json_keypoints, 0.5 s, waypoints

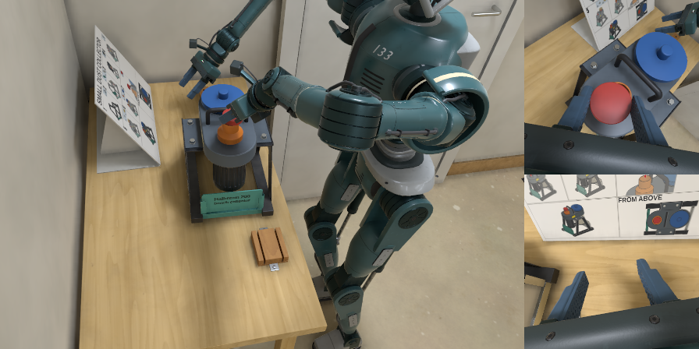R 491 -457 127, 68 18 -72, 25 -97 0, 63. L 418 -42 345, 37 -54 -75, -83 -56 0, 50. Base. Camera 598 860 1084, -20 -67 -72, -97 22 6
{"right": {"points": [410.1, -478.7, 212.8, 480.7, -416.9, 127.2, 501.7, -497.7, 126.9]}, "left": {"points": [373.3, 23.2, 435.1, 388.7, -61.7, 344.7, 446.4, -22.8, 344.7]}, "base": [0.0, 0.0, 0.000]}

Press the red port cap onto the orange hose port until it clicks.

{"right": {"points": [410.0, -478.5, 212.9, 480.6, -416.7, 127.2, 501.7, -497.5, 126.9]}, "left": {"points": [373.4, 11.0, 429.1, 386.6, -72.4, 338.8, 438.4, -42.7, 338.7]}, "base": [0.0, 0.1, 0.000]}
